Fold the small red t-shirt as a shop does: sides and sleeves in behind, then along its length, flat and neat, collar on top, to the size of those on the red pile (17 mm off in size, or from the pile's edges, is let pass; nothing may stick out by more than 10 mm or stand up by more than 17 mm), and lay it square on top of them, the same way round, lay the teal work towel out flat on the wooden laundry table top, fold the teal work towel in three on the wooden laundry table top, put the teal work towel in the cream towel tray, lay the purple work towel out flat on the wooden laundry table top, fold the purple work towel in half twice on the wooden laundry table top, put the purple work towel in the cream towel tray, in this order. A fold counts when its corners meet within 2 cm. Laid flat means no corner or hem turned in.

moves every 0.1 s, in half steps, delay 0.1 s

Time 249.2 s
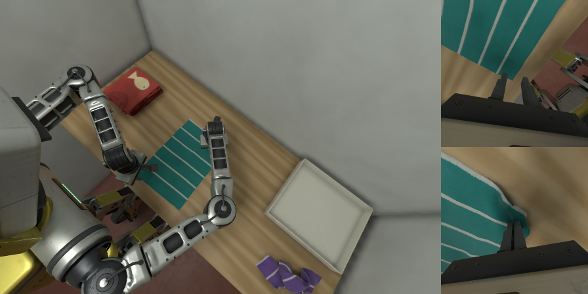C569 R504722328500600501600500509002e508656257 L434702293500600500467500406030e396644355

R501480498499498484500
R502474501501500480500
R504472500501500476500
R503474499501500473500
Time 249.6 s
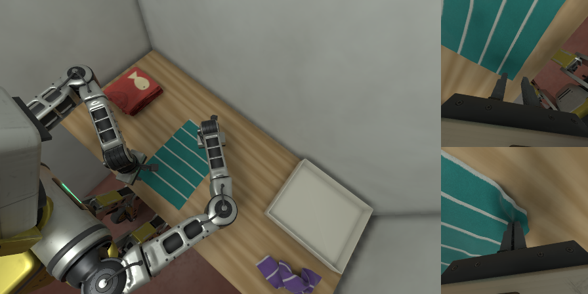C569 R504718328511599501599489510002e508653257 L434702293500600500467500406030e396644355

R502474501501500471500
R502476501502500470500
R502480501502500470500
R502484501503500472500
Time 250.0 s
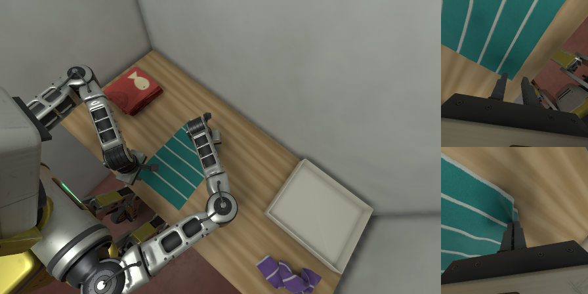C569 R505712328532595502594468509002e508649258 L434702293500600500467500406030e396644355

R502488501503500477500
R500490500500500482500
R501496498501500489500
R500498500
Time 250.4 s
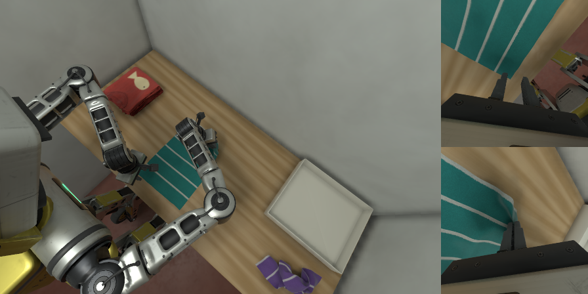C569 R505710328548587504587452509002e507647261 L434702293500600500467500406030e396644355

R500500500500500500500
hold
R500500500
R500496500500500491500
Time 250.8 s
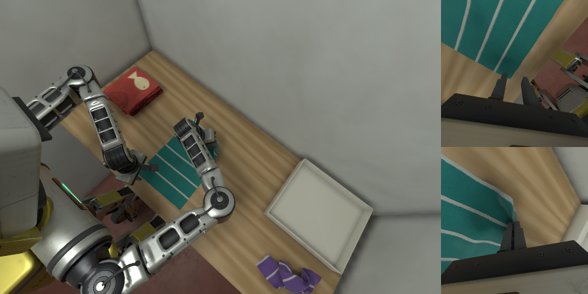C569 R505709328550587504586450508002e507647261 L434702293500600500467500406030e396644355

R500492500500502482500
R498486499502502474500
R498482499502502470500
R497482501502500470500
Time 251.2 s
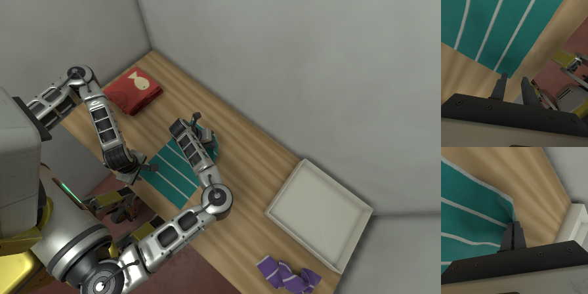C569 R505708328557582504582443507002e505646263 L434702293500600500467500406030e396644355

R497482501502498470500
R498486499502498474500e485486519
R500488500501498480500e484476521
R500492500501500489500
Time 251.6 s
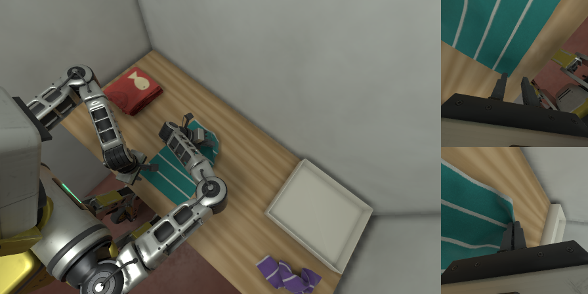C569 R505704328575565506565424506002e502645268 L434703293500600500467500406030e396644355

hold
R500502500500500500500
hold
hold
R501506498501500498500
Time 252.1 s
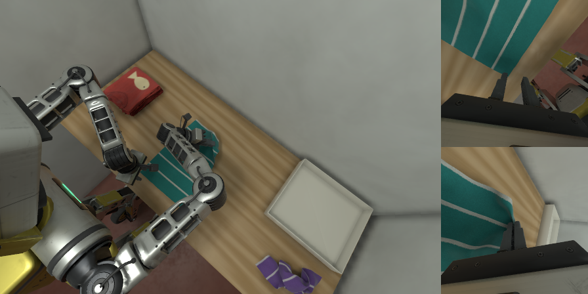C569 R505703328578562507561421506002e500643270 L434702293500600500467500406030e396644355

R503510499
R503514499499500497500
R503514499500500496500
R502516501
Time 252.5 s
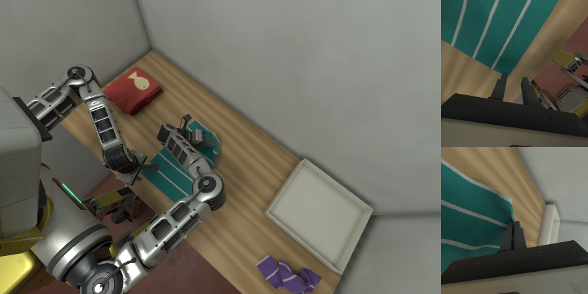C569 R505705328579561507560421506002e500644270 L434702293500600500467500406030e396644355

R502518501500500496500
R502518501
R503516499
R501514498501500498500
